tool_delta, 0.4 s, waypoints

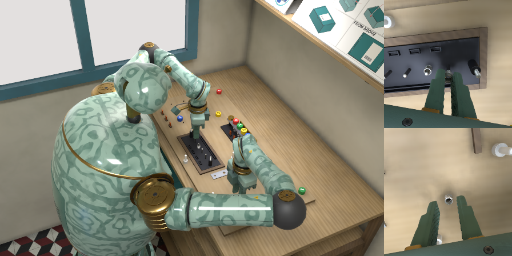R 182 1029 855, -1 100 -1, 43 0 -90, 25. L 41 1014 1135, -1 100 0, -9 0 100, 10. Base. Camera 1080, 2 65 76, 100 -2 0

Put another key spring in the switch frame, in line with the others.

R500501519500500501500 L500501511500500500490 B500500500
